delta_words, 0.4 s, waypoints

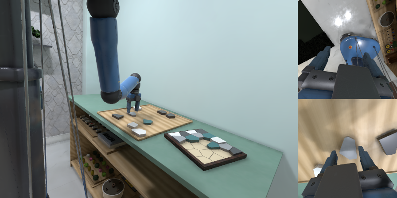R -78 332 1028, 1 100 0, -71 0 -70, 62. L -645 316 847, 0 100 0, 100 0 6, 94. Base. Camera 1133, 2 23 97, 99 -11 0

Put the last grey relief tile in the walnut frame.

R left 2 down 1 away 2 tipaway 0 L right 0 B500500500
